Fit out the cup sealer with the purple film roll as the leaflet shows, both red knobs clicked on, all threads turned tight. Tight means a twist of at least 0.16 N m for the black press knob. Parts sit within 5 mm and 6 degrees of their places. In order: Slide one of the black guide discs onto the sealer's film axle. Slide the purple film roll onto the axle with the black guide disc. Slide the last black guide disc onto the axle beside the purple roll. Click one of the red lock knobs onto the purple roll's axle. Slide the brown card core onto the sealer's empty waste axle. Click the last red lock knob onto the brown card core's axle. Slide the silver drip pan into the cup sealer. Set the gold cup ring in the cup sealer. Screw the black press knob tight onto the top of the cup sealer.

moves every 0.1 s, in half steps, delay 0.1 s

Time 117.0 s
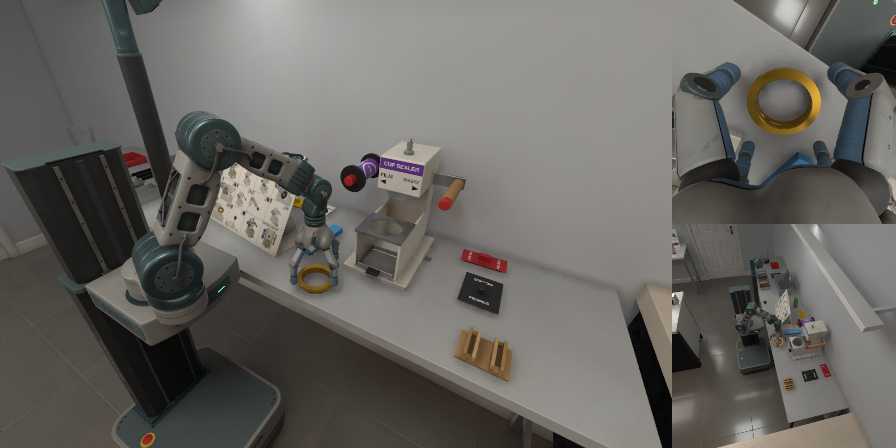C531 R483647430500600500431500573144t500418657i582500657m500582658r418500657e436541393

R499522499501498499500
R499526499t500505500i495500500m500496500r505500500
R500526500t500505500i495500500m500496500r505500500
R501524501t500505500i495500500m500496500r505500500
R500524500t500505500i495500500m500496500r505500500
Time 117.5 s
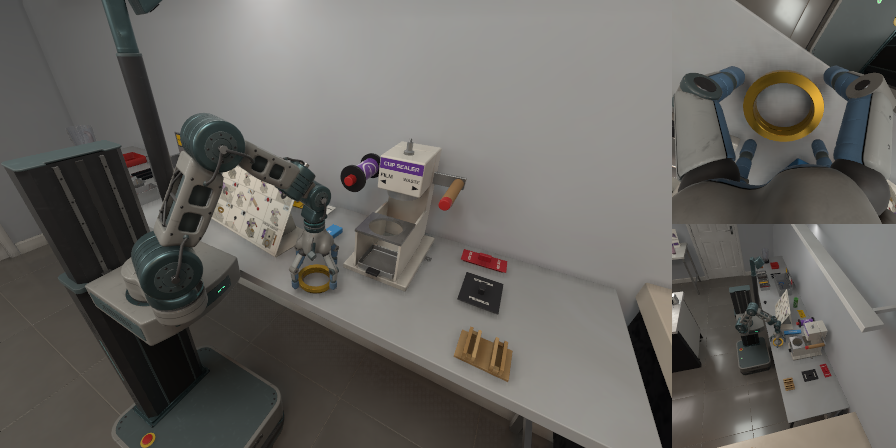C531 R483652430500600500431500572134t500425657i576500657m500577658r424500657e438542394

Rt500505500i495500500m500496500r505500500
R499504499t500505500i495500500m500496500r505500500
Rt500505500i495500500m500496500r505500500
Rt500505500i495500500m500496500r505500500
Rt500505500i495500500m500496500r505500500
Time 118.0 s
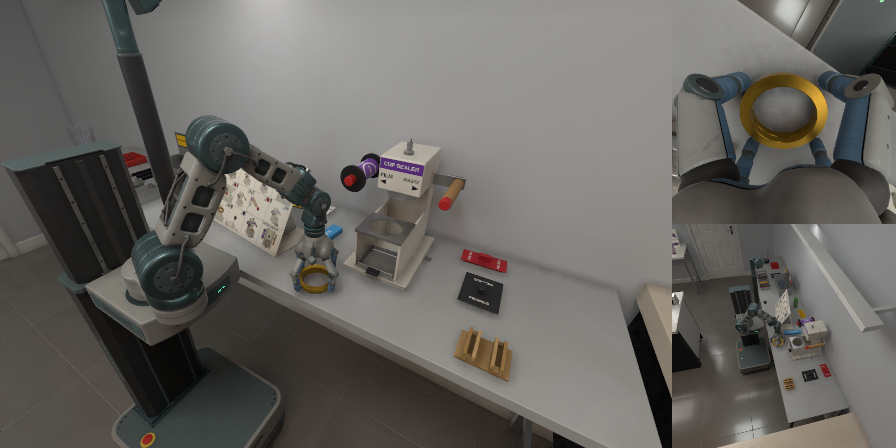C531 R483655430500600500431500572120t500433657i569500657m500571658r431500657e439543395

R500500500t500501500i495500500m500496500r501500500
Rt500499500i499500500m500496500
Rm500500499
Rt500508500i490500500m500492500r510500500
Rt500514499i480500499m500481499r520500499
Rt500518498i473500497m500473498r528500497
hold
Ri474500497
R500488500t500516499r526500498
